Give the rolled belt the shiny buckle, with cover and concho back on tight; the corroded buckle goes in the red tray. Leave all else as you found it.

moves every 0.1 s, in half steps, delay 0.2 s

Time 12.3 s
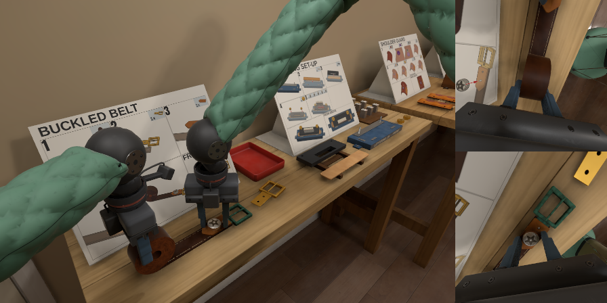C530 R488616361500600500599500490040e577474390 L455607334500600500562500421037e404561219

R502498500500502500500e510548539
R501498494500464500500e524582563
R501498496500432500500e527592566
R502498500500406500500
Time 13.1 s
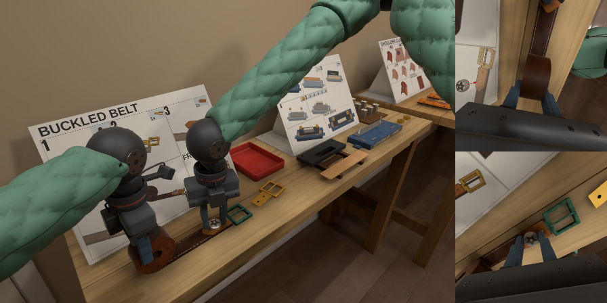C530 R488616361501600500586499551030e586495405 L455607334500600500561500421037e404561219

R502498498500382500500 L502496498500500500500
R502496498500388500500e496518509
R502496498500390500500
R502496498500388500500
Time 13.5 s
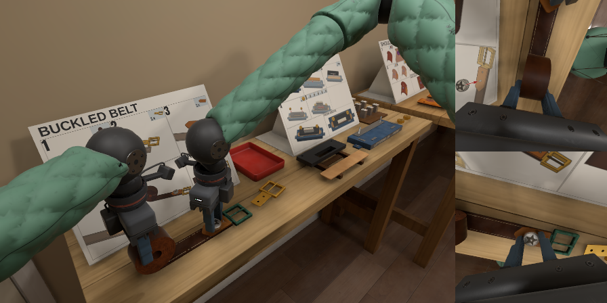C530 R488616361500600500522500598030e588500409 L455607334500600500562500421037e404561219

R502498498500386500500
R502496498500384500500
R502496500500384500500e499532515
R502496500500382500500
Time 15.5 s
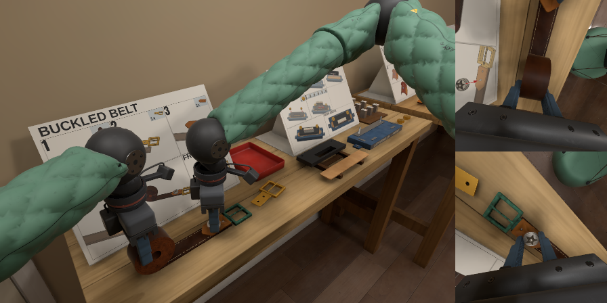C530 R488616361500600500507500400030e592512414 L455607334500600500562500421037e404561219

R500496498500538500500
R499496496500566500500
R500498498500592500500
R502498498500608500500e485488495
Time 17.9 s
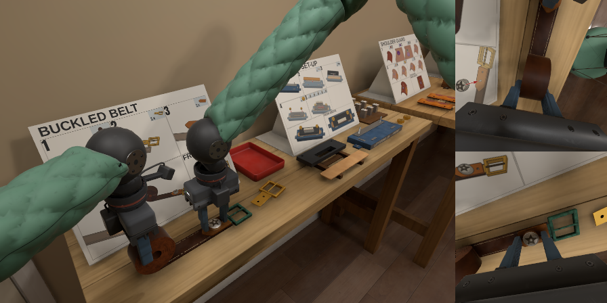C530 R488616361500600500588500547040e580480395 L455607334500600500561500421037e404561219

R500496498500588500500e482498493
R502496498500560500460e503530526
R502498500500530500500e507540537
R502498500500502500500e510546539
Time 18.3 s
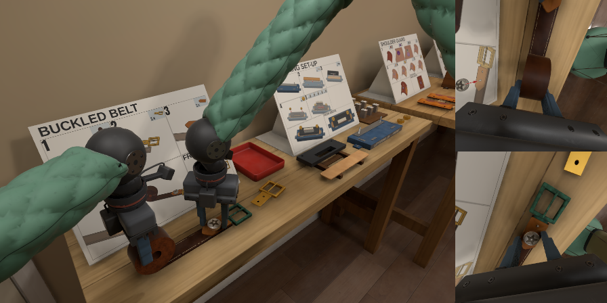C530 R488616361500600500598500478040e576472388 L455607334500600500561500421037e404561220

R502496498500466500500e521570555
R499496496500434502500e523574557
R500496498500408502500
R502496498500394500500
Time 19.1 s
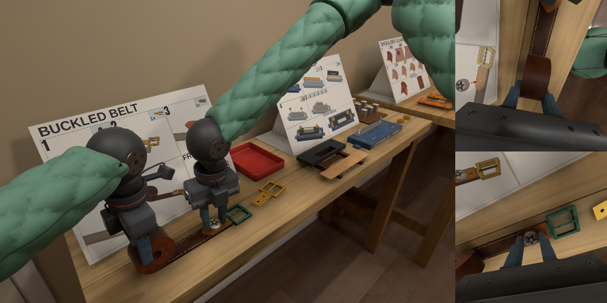C530 R488616361500600500582500557030e585491403 L455607334500600500561500421037e404561220

R502496498500382500500
R502496498500384500500
R502498498500384502500
R502496498500382500500e500536518
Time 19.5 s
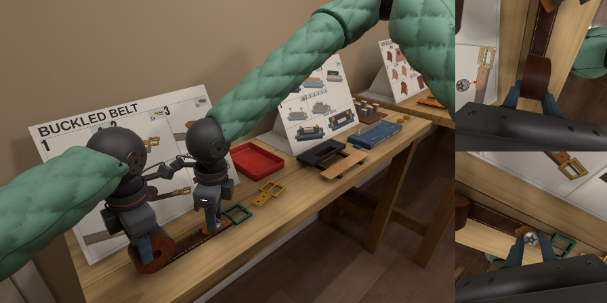C530 R488616361501600500512500599030e588498407 L455607334500600500562500421037e404561220

R502496498500382500500
R500496498500384500500
R500496498500382500500e496530513
R502496498502382500500
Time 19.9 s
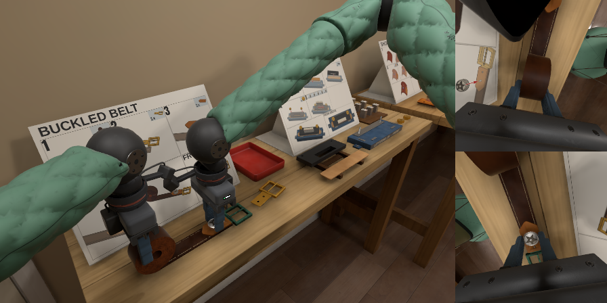C530 R488616361500600500435500576030e590504410 L455607334500600500562500421037e404561220

R502496498500382500500
R502496498500384500500e496526511
R502496498500382500500
R502496498500384500500
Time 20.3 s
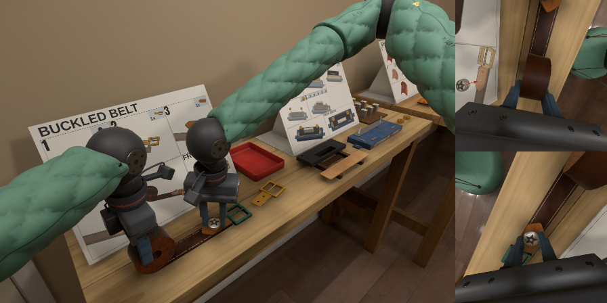C530 R488616361500600500400500501030e591508412 L455607334500600500562500421037e404561219

R500496498500382502500e498524509
R500496498500384502500
R502496498500384502500e495524507
R502496498500386500500
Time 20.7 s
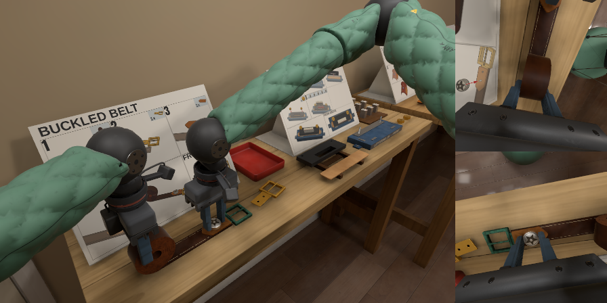C530 R488616361500600500439500420030e592513414 L455607334500600500562500421037e404561219

R502496498500406500500e489494498
R500496498500436500500e486480492
R500496498500466500500
R502496498500488500500
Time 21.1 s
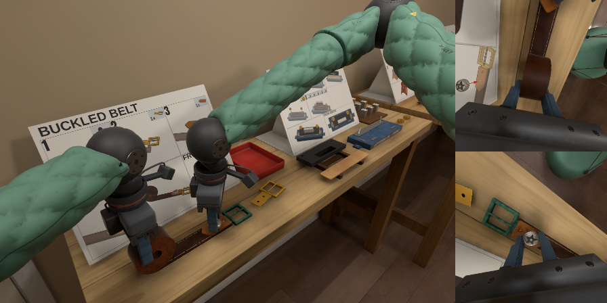C530 R488616361500600500497500400030e593513415 L455607334500600500562500421037e404561219

hold
hold
hold
R500496498500502500510
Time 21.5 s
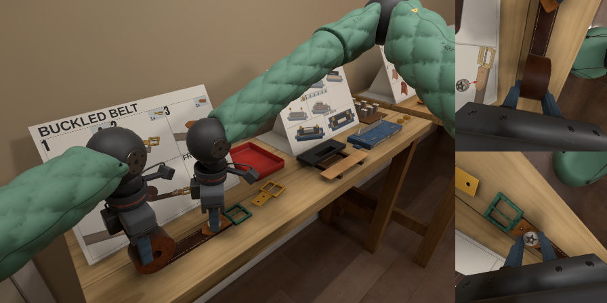C530 R488616361500600500507500400030e592511414 L455607334500600500562500421037e404561220

R500496498500510500500
R500496498500538500500
R502496498500568500500
R502496498500592500500
R502496498500610500500e485488495
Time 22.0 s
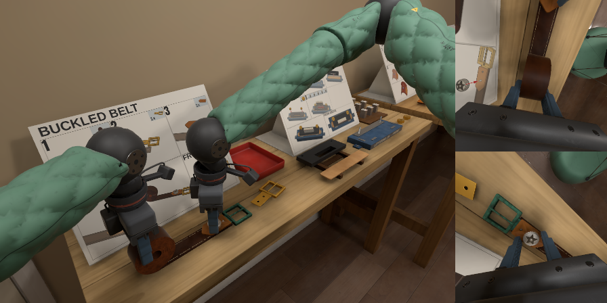C530 R488616361500600500489500401040e592510413 L455607334500600500562500421037e404561219

R501496496500614500500
R502498498500616500500
R500496498502616500500e482484491
R500496498502618500500
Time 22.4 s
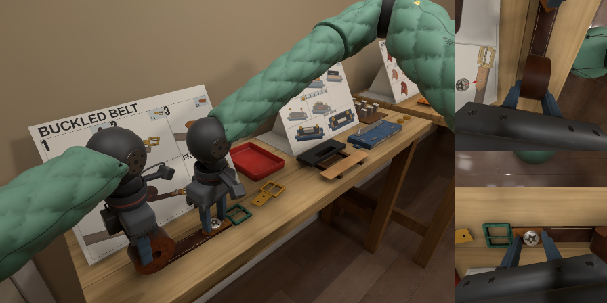C530 R488615361500600500430500429040e591507412 L455607334500600500562500421037e404561219

R502498498500618500500
R502496498500618500500
R502496498500618500500
R499496496500618500500e477478488
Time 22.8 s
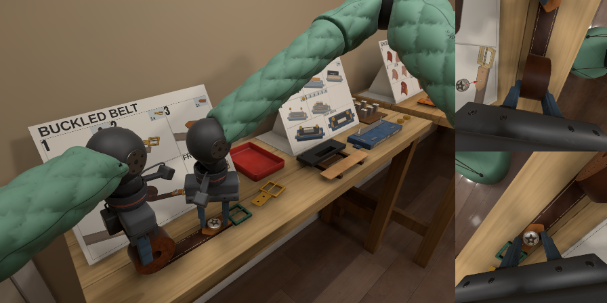C530 R488616361500600500400500504040e590502409 L455607334500600500561500421037e404561220

R500496498500614500500
R502498498500616500500
R502496498500618500500
R502496498500618500500
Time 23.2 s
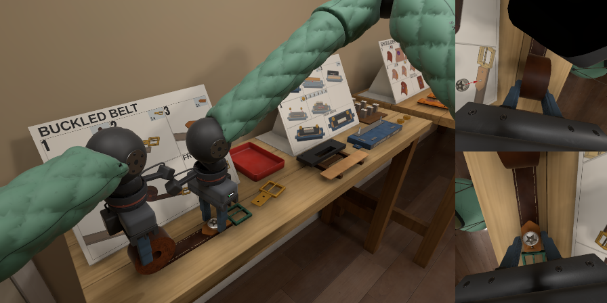C530 R488616361500600500444500583040e587494405 L455607334500600500561500421037e404561219

R502496498500618500500
R502496498500616500500
R500496498500616500500
R500496498500618500500
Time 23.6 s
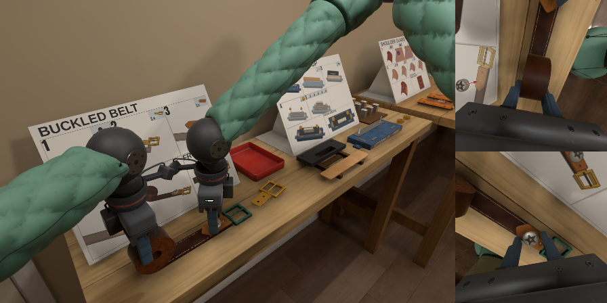C530 R488615361500600500524500597040e583486400 L455607334500600500562500421037e404561220

R502498498500618500500
R502498498500616500500
R502496498500618500500
R499496496500614500500
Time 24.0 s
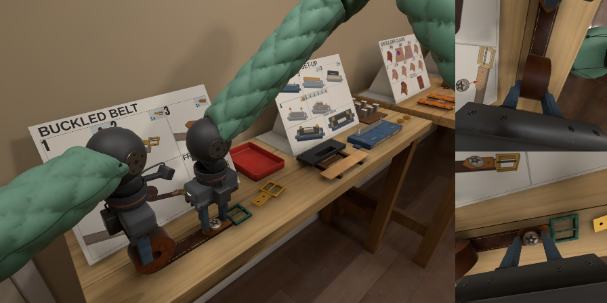C530 R488616361500600500588500547040e578476392 L455607334500600500561500421037e404561220

R499496496500592500500e478494490
R502496498500560500460e501530526
R502498500500528500500e512544540
R502498500500500500500e510546541
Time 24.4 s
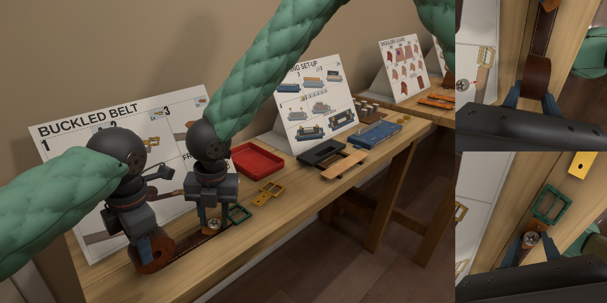C530 R488615361500600500599500483040e575471386 L455607334500600500562500421037e404561220

R499498496500466500500e522570559
R499496496500436502500
R502496498500410502500e519564547
R501496496500392500500
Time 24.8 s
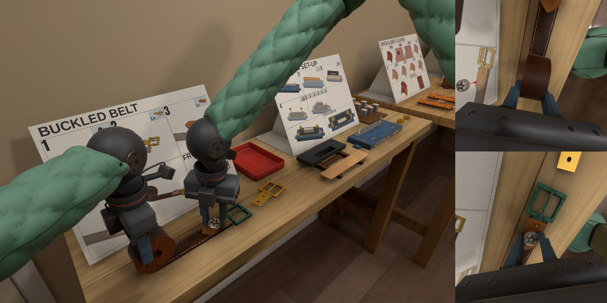C530 R488616361500600500598499479031e580480395 L455607334499600500562500421037e404561220

R502496498500382500500
R500496498500384500500
R500496498500382500500
R502496498500382500500
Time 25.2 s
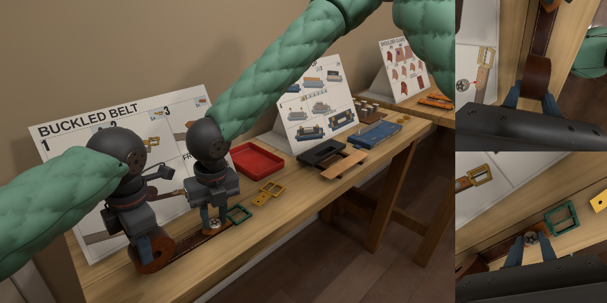C530 R488615361501600500587500549031e585490402 L455607334500600500561500421037e404561220

R502496498500384500500
R502496498500384500500e505542524
R502496498500384500500
R502496498500382500500
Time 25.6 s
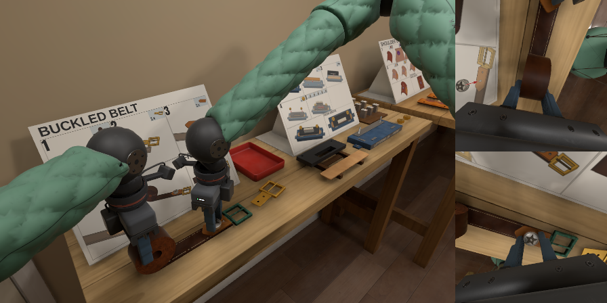C530 R488615361501600500522500597031e587497407 L455607334500600500562500421037e404561220

R502496498500382500500
R502496498500380500500e499534516
R502496498500382500500
R500496498500384500500
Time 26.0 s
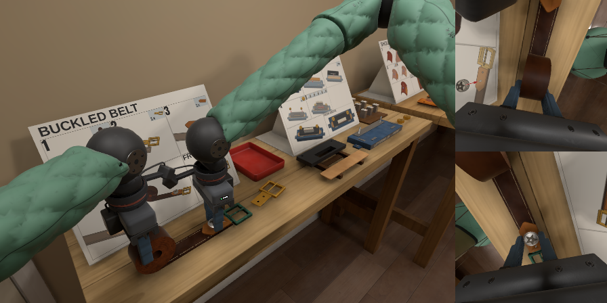C530 R488615361500600500443500582031e589502410 L455607334500600500562500421037e404561220

R500496498500382500500e496528511
R502496498500382500500
R502496498500384500500
R502496498502384500500e496524511
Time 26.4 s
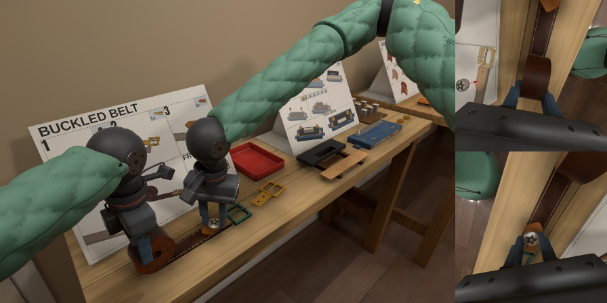C530 R488615361500600500400500501031e592509413 L455607334500600500562500421037e404561219

R502496498502382500500
R502498498500382500500
R500496498500382500500e498522509
R500496498500386500500
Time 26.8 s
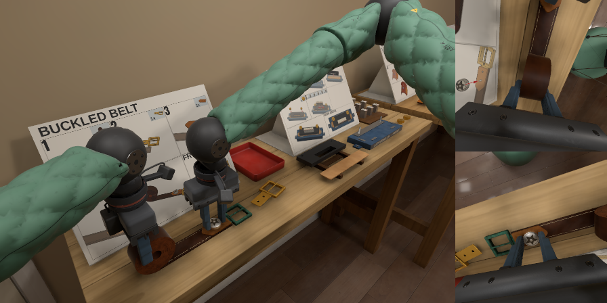C530 R488615361500600500424500435031e592512414 L455607334500600500562500421037e404561219

R500496498500408500500e489494498
R500496498500434500500e486474492
R500492498500464502500
R502490498
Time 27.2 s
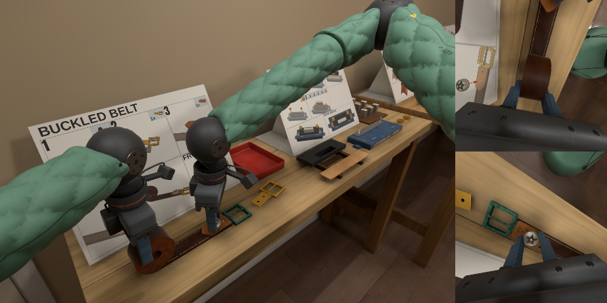C530 R488615361500600500497500400031e592511414 L455607334499600500562500421037e404561219

R502492498500498500500
hold
hold
R503490493500512500500
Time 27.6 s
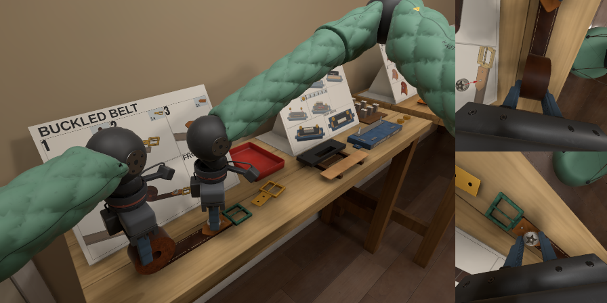C530 R488614361500600500507500400031e593511414 L455607334500600500562500421037e404561220

R506482491500526500500
R511482484500544500500
R514486479500558500500
R518492476500572500500
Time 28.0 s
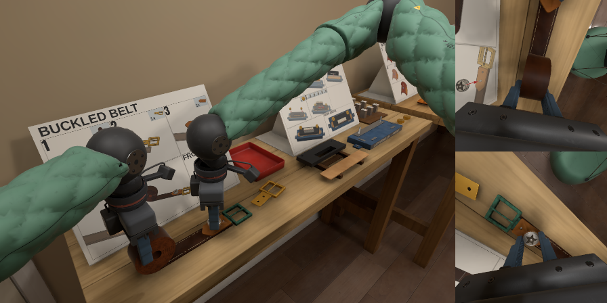C530 R489613360500600500499500400031e593510413 L455607334500600500561500421037e404561219

R519494474500578500500e491488494
R519496474500584500500e489490494
R519498474500582500500e489490494
R517502474500580500500e484486493
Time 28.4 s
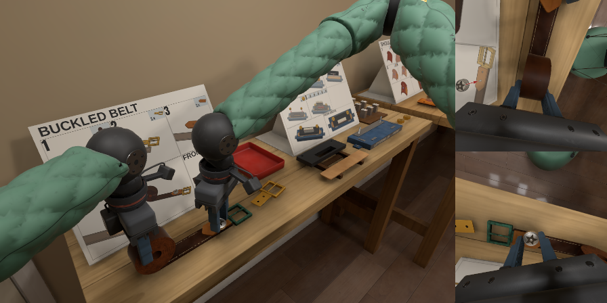C530 R492612356500600500452500412031e594506412 L455607334500600500561500421037e404561219

R517506474500572498500e482488493
R515510481500558498500e481494496
R511516486500542500500e482502500
R506520491500524500500e478506502
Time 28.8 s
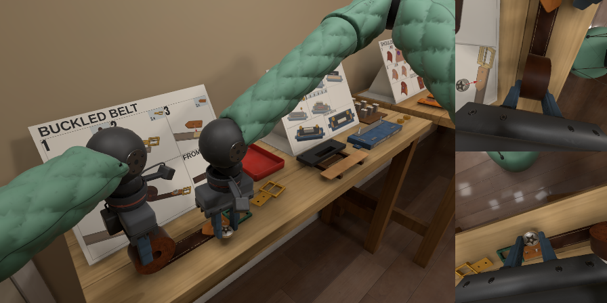C530 R496613351500600500413500451031e593502410 L455607334499600500561500421037e404561220

R503522495e476512505
R500516498
hold
R502500498
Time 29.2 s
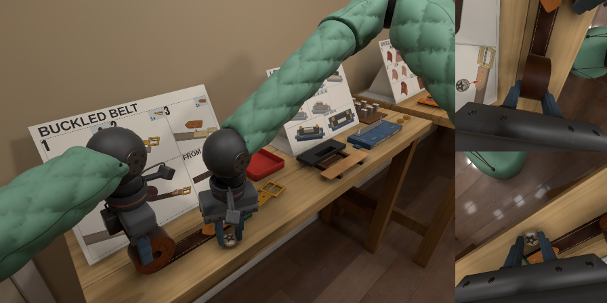C530 R497617349500600500405500469031e591503410 L455607334500600500561500421037e404561220

hold
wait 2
R499496496500500500514
hold
hold
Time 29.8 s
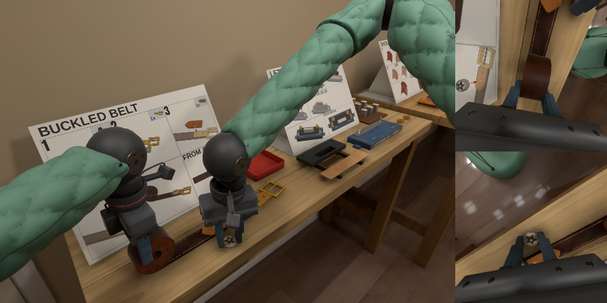C530 R497618350500600500405500469031e590503410 L455607334500600500561500421037e404561220

hold
hold
hold
R502488500502502502500
R500474500502506502500
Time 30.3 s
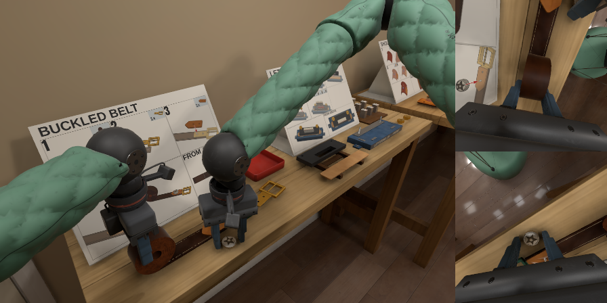C530 R497618349500600500405500469045e590503410 L455607334500600500561500421037e404561220

R498468502500516500500
R493476507500530500500
R489484516500550500506
R486488521500566500500
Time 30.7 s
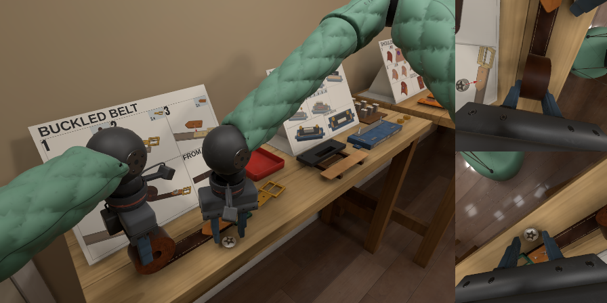C530 R496614350500600500403500477045e592501409 L455607334499600500562500421037e404561220

R484492523500578500500e487494496
R483494526500582500500e485496497
R483498526500582500500
R483500526500580500500
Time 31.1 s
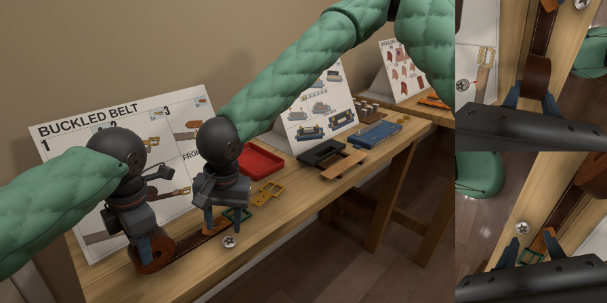C530 R493613355500600500403500525051e592499408 L455607334500600500561500421037e404561220

R488502521500568500500
R489504516500556500500
R494510509500536500500
R496518503500518500500
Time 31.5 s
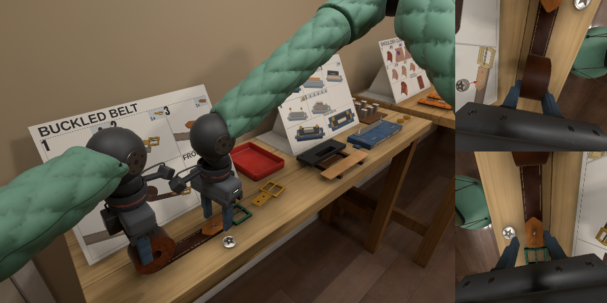C530 R490613360500600500429500570051e590496407 L455607334500600500561500421037e404561220

R500518498
R502510498
R502502498
R502498498502500500500
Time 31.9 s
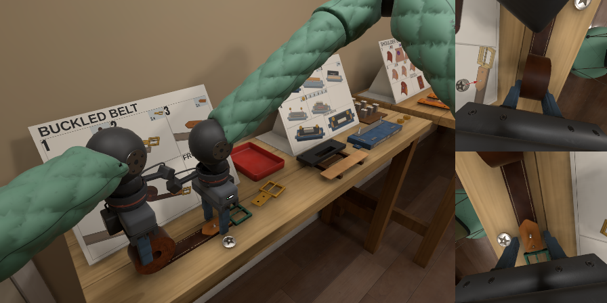C530 R489617361500600499438500579051e588496406 L455607334500600500561500421037e404561220

hold
hold
hold
hold
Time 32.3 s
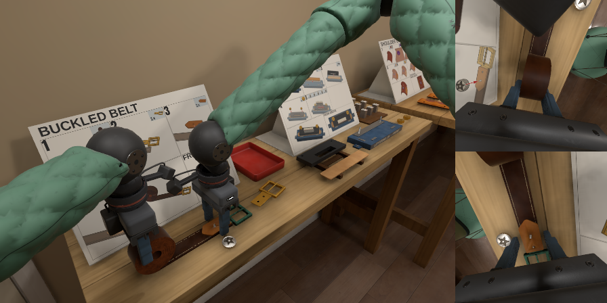C530 R489617361500600500438500579051e587496406 L455607334500600500561500421037e404561220

R500498498500500500460
R500498498500500500460
R502496498500500500460
R502496498500500500490
R502488498500500500490
R504474499500500500490
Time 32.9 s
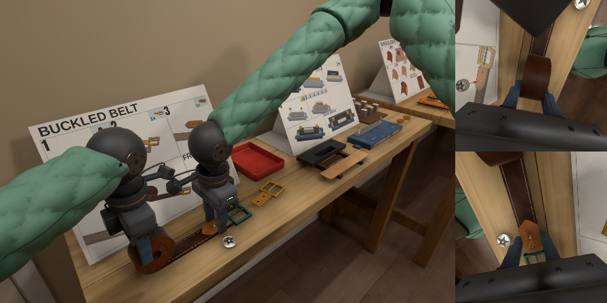C530 R489617361500600500438500579038e587496406 L455607334500600500561500421037e404561220

R518466509
R543472520
R570482535e591534519
R593490549
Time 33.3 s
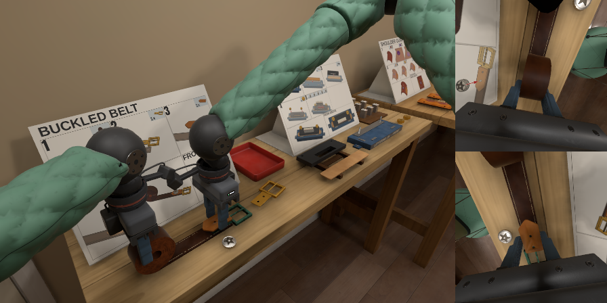C530 R492613363500600500438500579038e595496407 L455607334500600500561500421037e404561220

R605494557
R609496558
R600496554
R582496543
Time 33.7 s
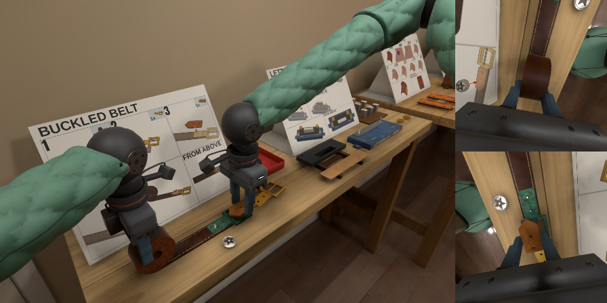C530 R508612372500600499438500579038e617505409 L455607334499600500561500421037e404561220

R568496536e591592499
R564498534
R552498529
R538498519
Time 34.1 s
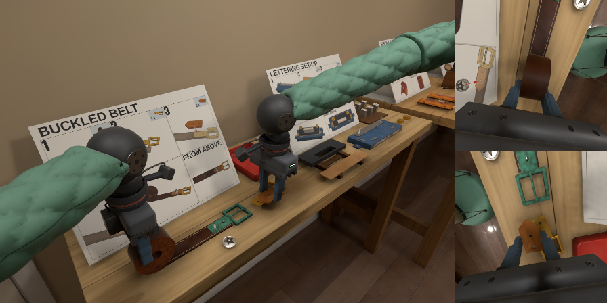C530 R525611382500600499438500579038e644525410 L455607334500600500561500421037e404561219

R531498512
R529498511
R526498509e522638496
R525500512e515632491
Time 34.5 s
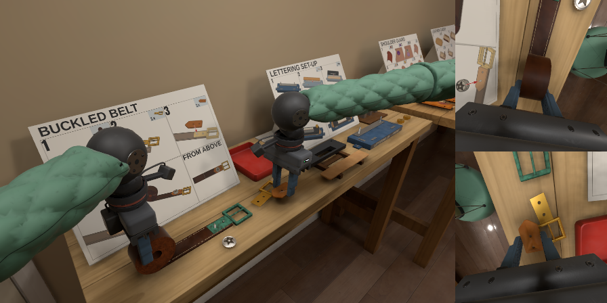C530 R534612387500600500438500579038e659556408 L455607334500600500561500421037e404561219

R527502511e508594486
R525498512e507568484
R527500511e511556484 Le502512508
R531504514e514570477
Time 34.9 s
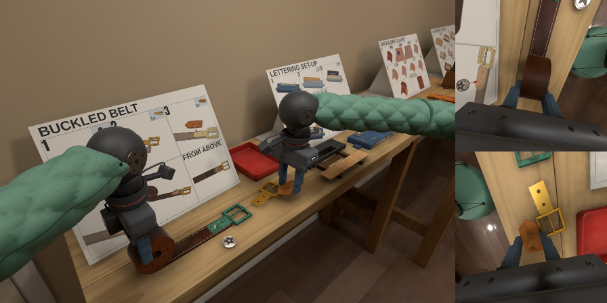C530 R538612389500600499438500579038e661582405 L455607334499600500561500421037e404561219

R543512522e522586465
R543522520e528566464
R527528511e525510481
R508520500e518466500
